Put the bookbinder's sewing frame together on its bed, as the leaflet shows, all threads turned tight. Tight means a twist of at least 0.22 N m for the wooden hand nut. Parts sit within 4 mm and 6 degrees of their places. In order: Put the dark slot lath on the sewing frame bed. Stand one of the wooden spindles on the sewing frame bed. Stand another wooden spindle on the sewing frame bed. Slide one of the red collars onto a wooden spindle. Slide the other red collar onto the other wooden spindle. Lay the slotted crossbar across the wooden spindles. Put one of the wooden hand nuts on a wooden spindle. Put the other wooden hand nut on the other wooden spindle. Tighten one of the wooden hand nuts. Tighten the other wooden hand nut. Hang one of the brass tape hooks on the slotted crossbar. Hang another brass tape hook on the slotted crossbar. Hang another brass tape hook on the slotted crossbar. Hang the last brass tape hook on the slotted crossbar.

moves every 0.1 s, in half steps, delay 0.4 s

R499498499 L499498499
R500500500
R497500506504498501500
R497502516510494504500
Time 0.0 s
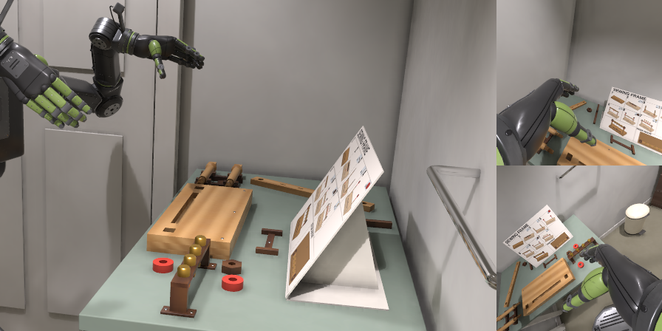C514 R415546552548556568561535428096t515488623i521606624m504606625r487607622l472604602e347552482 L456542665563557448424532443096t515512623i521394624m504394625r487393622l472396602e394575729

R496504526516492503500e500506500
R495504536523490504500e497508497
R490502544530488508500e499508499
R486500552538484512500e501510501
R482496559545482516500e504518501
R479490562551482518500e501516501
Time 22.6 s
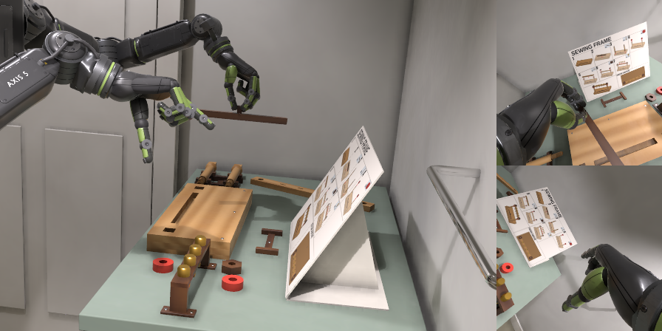C514 R470554512552584485581458542071t515488623i515605624m506543575r490540566l478539560e389549446 L493562643494593464400497509007t516464624i523442625m506442625r490457555l478458551e402541686

L454558470509454502500t501490496i499507498
L455554473504450498500t501489496m500505498
L457550473501448493500
L460546475498448490500
L465542479497450489500
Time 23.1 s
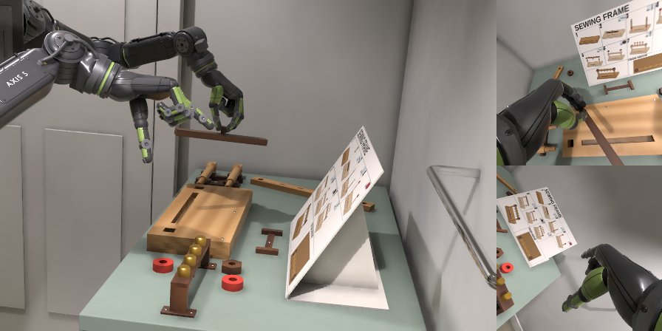C514 R470554512552584485581458542071t515488623i515605624m506543575r490540566l478539560e389549446 L483576636495596473403489478006t515464624i523443625m506442625r490457555l478458551e398543687

L466540481497450489500
L466538481495448488500
L468536482495450488500
L472534483495454488500
L475534486497458489500
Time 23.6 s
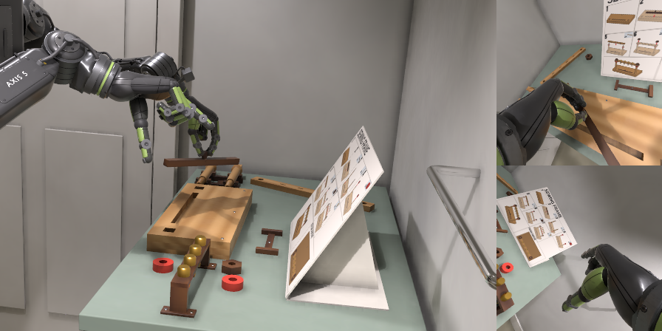C514 R470554512552584485581458542071t515488623i515605624m506543575r490540566l478539560e389549446 L473589630516595475424496435006t515464624i524443625m506442625r490457555l478458551e395555683

L478538488497466492500t500492498i499506498m500504498
L482540490498474493500t500494498i499505498m500503498e494532471
L490534493500484497500m500503499
L496526499t501493498i499504499
L497514500
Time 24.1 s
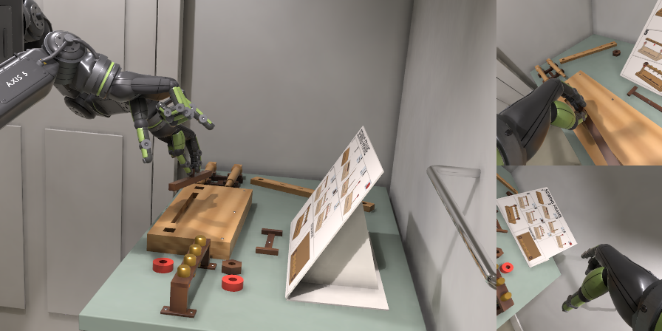C514 R470554512552584485581458542071t515488623i515605624m506543575r490540566l478539560e389549446 L467598626535592481455498411006t515464624i524443625m506442625r490457555l478458551e393568673

L497504500500500500500
hold
hold
L499500499501498499500
L497504497501494499500
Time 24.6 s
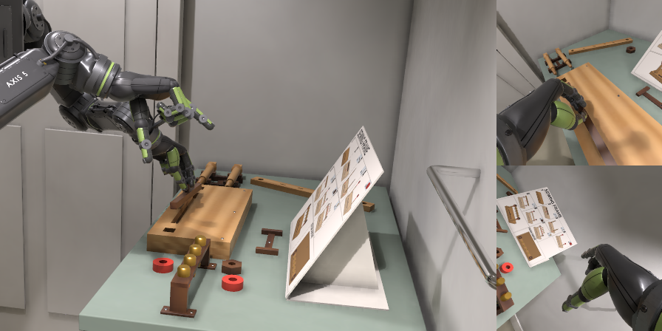C514 R470554512552584485580458542071t515488623i515605624m506543575r490540566l478539560e389549446 L465607625540590485467499406007t515464624i524443625m506442625r490457555l478458551e392573669

L496506496501492499500
L497506497
L499508499
L499508501
L497506500
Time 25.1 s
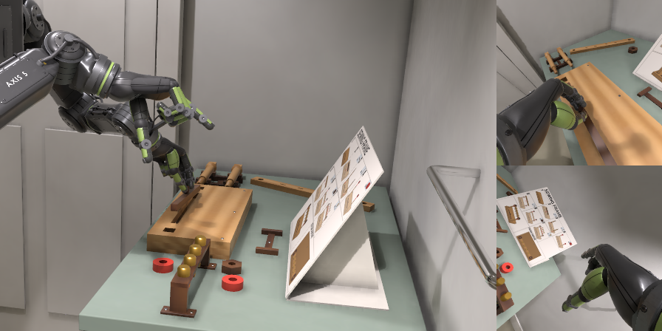C514 R470554512552584485580458542071t515488623i515605624m506543575r490540566l478539560e389549446 L465608624541590487471500404007t515464624i524443625m506442625r490457555l478458551e392575667

L497504500
L497504500t501493498m500505498
L499504501
L499504501
L497504503501500499500t500492498i499503499
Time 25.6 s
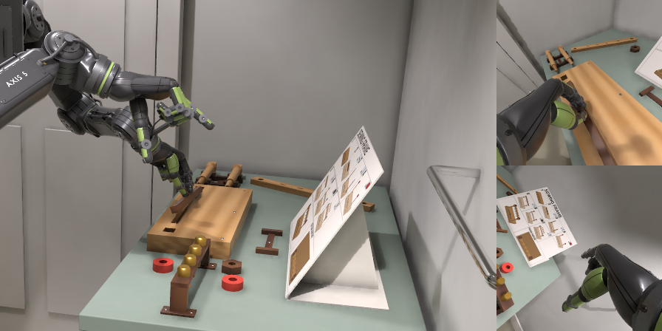C514 R470554512552584485580458542071t515488623i515605624m506543575r490540566l478539560e389549446 L465610624542590487471500404005t516464624i523445625m506442625r490457555l478458551e391575666

L499504504t499492498
L500506503504500498500
L499504501506500500500t499491497
L497504500506500500500t500489496i500503499
L497506500507500498500t500488496m500505498
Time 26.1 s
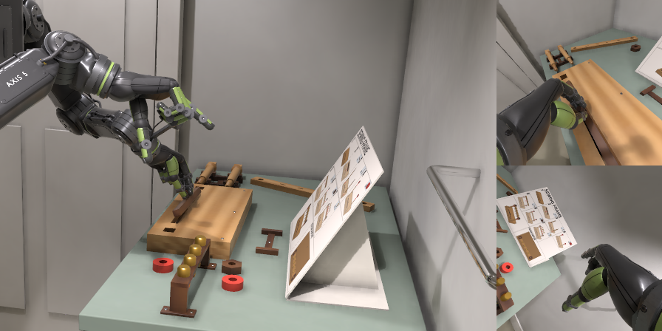C514 R470554512552584485580458542071t515488623i515605624m506543575r490540566l478539560e389549446 L465612625542590488471500404005t516463624i523445625m506442625r490457555l478458551e390575667

L499506499507500498500
L499506499506498500500
L499498501500500500500
L500498503500500500500
L500498503
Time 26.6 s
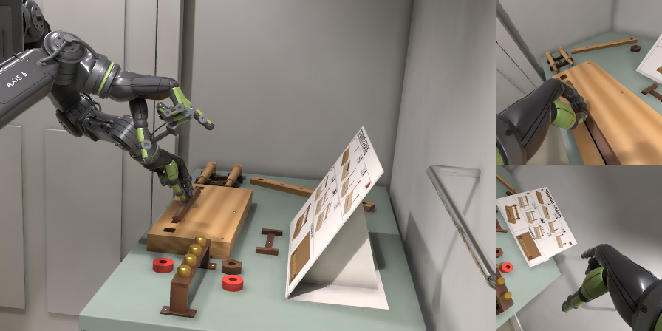C514 R470554512552584485581458542071t515488623i515605624m506543575r490540566l478539560e389549446 L465613624543590492471506404004t516464624i524445625m506443625r490457555l478458551e391576665

hold
L497498503500500500500
Lt498489496
hold
L499488501503500500500
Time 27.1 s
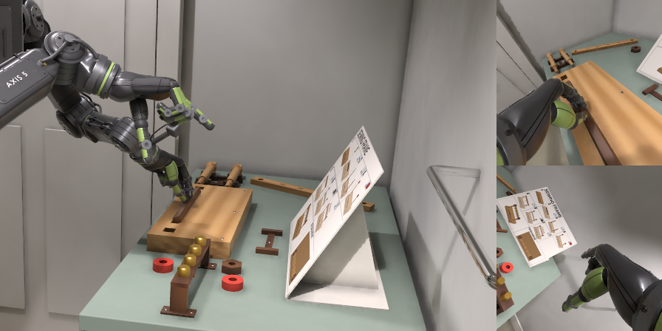C514 R470554512552584485580458542071t515488623i515605624m506543575r490540566l478539560e389549446 L465613624543590494471507404004t516464624i524445625m506443625r490457555l478458551e391577664

L499476501
L499472501
L499476501
L499486499
L499494499
hold
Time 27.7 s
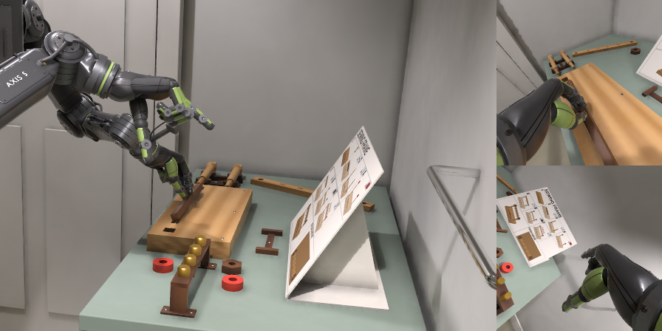C514 R470554512552584485580458542071t515488623i515605624m506543575r490540566l478539560e389549446 L465610625543590495471508405004t515463624i524445625m506442625r490457555l478458551e392576665

hold
L497498500501498499500
L497496500505496497500
L497494497510494495500
L496494496512494495500
L496496496512494495500
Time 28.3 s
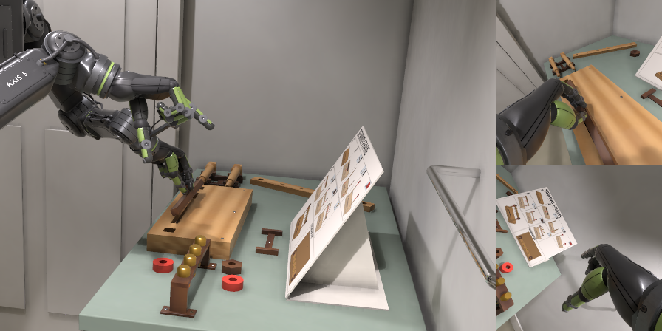C514 R470554512552584485580458542071t515488623i515605624m506543575r490540566l478539560e389549446 L465608625543590495472508404004t515463624i524445625m506442625r490457555l478458551e392576665

L497496497510494495500
L497498497505496497500
L497502500
L499504501
L497506500
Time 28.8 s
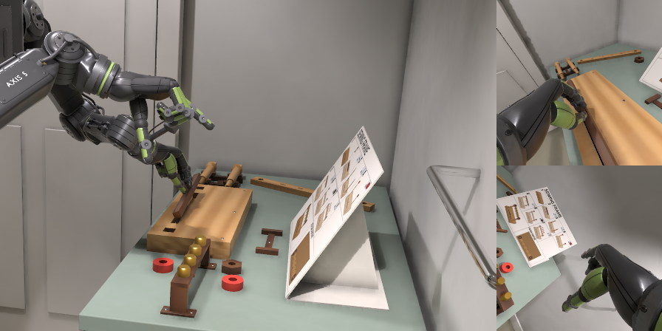C514 R470554512552584485581458542071t515488623i515605624m506543575r490540566l478539560e389549446 L465607624547588506478519404004t515463624i524445625m506442625r490457555l478458551e394578660

L497506500
L497506500
L499506501
L499506501m500507497
L499504501
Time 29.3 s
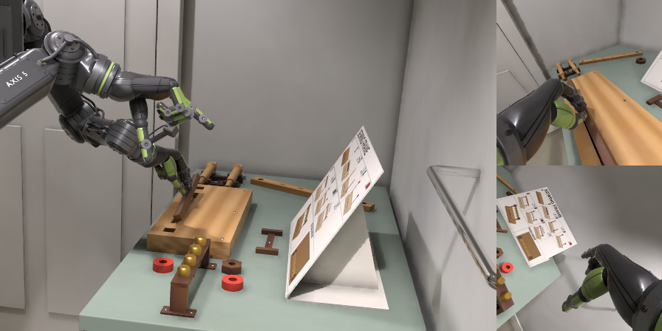C514 R470554512552584485580458542071t515488623i515605624m506543575r490540566l478539560e389549446 L464609624548588508478520404004t515463624i524445625m506442625r490457555l478458551e394579660

L499504501
L499504501
L499504501503500500500
L497506503506500500500
L499506501506500500500
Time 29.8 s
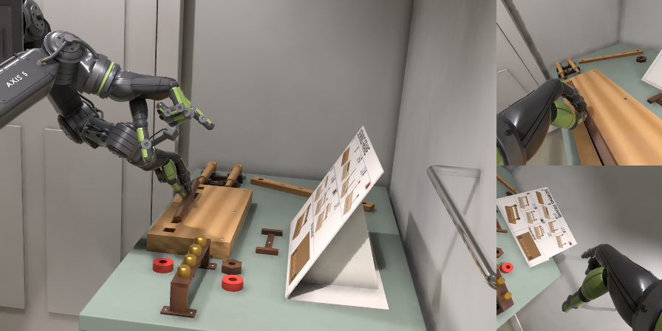C514 R470554512552584485580458542071t515488623i515605624m506543575r490540566l478539560e389549446 L464611624548588507478520404004t515463624i524445625m507442625r490457555l478458551e393579660

L499506501506500500500e507498498
L499504499507500498500t499491497m499508495
L499506499507500498500
L497508497507500498500
L499498501500500500500t498493498i498506497
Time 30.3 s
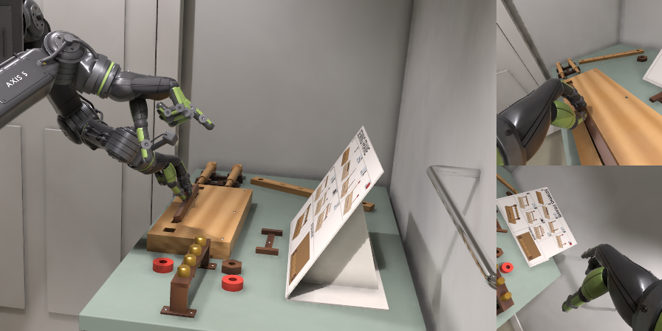C514 R470554512552584485580458542071t515488623i515605624m506543575r490540566l478539560e389549446 L464613625548587510478523405004t516462623i524444625m507442626r490457555l478458551e393579659

L500496503496500502500
hold
hold
hold
hold
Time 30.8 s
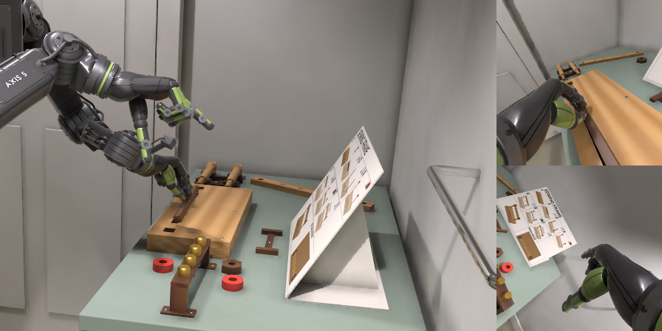C514 R470554512552584485581458542071t515488623i515605624m506543575r490540566l478539560e389549446 L464613625549587512478525406004t516462623i524443625m506441625r490457555l478458551e394579659

L497488500
L499480501
L500476500
L500480500
L499488499i499504499
hold
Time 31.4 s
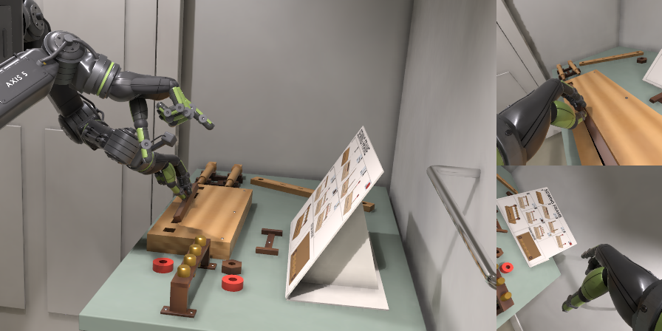C514 R470554512552584485580458542071t515488623i515605624m506543575r490540566l478539560e389549446 L464611625549587512478525406004t515462623i524444625m506442625r490457555l478458551e394579659

hold
hold
hold
L499498501
hold
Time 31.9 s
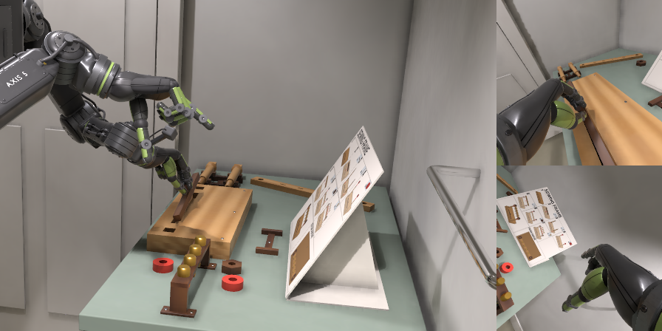C514 R470554512552584485580458542071t515488623i515605624m506543575r490540566l478539560e389549446 L464608625549587512478525406004t515463624i523445625m506442624r490457555l478458551e395579659

L497498503
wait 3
L500498500496500502500
L500496497489500503500
L500496497489500503500
L499502499
L499506499
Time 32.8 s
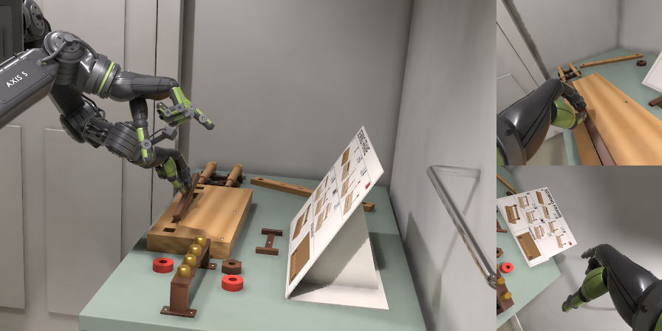C514 R470554512552584485580458542071t515488623i515605624m506543575r490540566l478539560e389549446 L464608625548587512478525406004t515463624i523445625m506442624r490457555l478458551e394579660

L499506499
L499504501
L499504501
L499504501t500491497
L497504500
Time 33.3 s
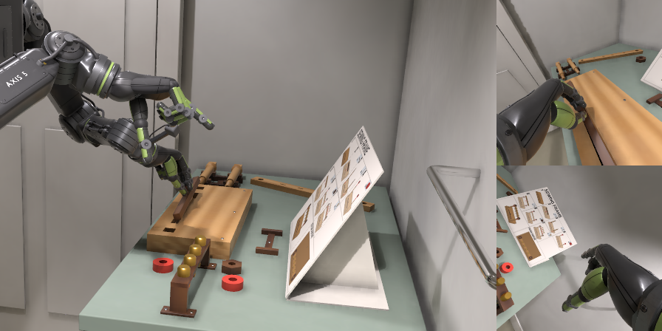C514 R470554512552584485580458542071t515488623i515605624m506543575r490540566l478539560e389549446 L465609624547588507478519404004t515463624i523445625m506442624r490457555l478458551e394579660

L499504501
L499504504
L499504504501500499500
L499506501504500498500
L497506500507500498500
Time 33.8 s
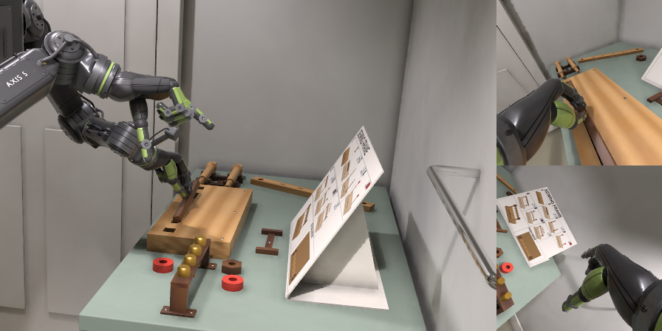C514 R470554512552584485580458542071t515488623i515605624m506543575r490540566l478539560e389549446 L465611624547588507478519404004t515463624i523445625m506442624r490457555l478458551e393579660

L499506499508500500500e508498497
L497506497
L499498501500500500500
L499498501500500500500
hold
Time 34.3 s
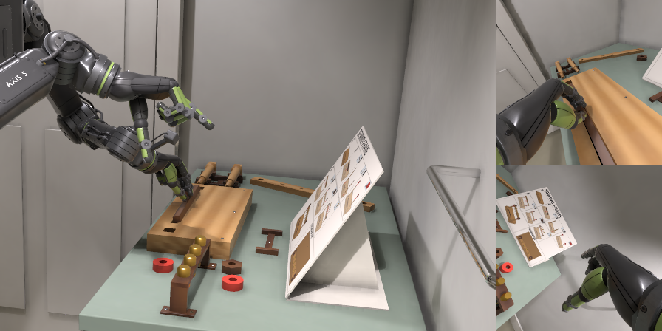C514 R470554512552584485580458542071t515488623i515605624m506543575r490540566l478539560e389548446 L465613625548587509478522405004t515462623i524444625m506441625r490457555l478458551e393579659

hold
hold
hold
L500496500
L500488500
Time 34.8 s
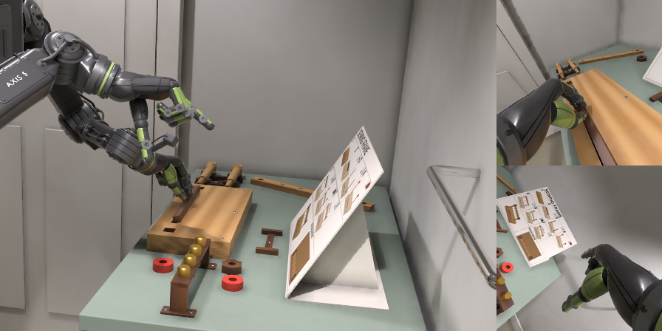C514 R470554512552584485580458542071t515488623i515605624m506543575r490540566l478539560e389548446 L465613625548587510478523405004t515462623i524443625m506441625r490457555l478458551e394579660

L499480501
L499478501
L497480500
L497486500
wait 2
L500498500
